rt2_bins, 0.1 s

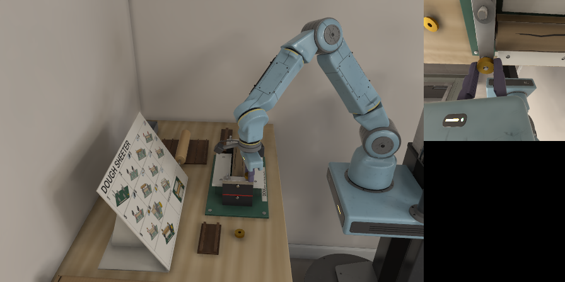R 497 177 126, 0 -1 -100, 26 -97 1, 27. Base. Camera 521 1126 783, 8 -86 -50, -100 -9 -1

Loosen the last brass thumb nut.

0 125 128 128 129 127 89 120 128 128 128
